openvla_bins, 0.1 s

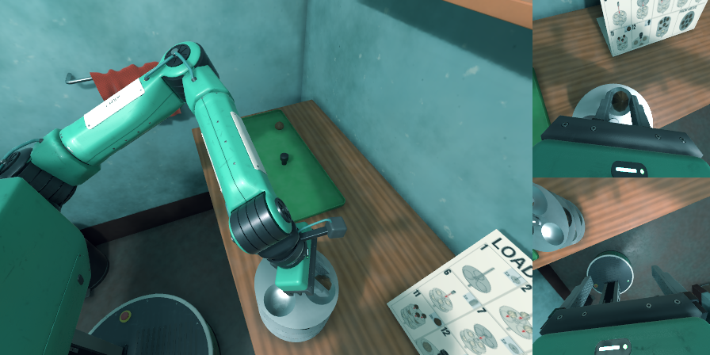R -46 297 280, 4 67 74, 16 73 -66, 110. L 107 196 498, 55 62 55, -18 74 -65, 32. Base. Camera 706, -4 -67 -74

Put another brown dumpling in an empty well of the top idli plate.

128 128 128 128 128 128 255 128 130 130 128 128 128 70 128 128 128
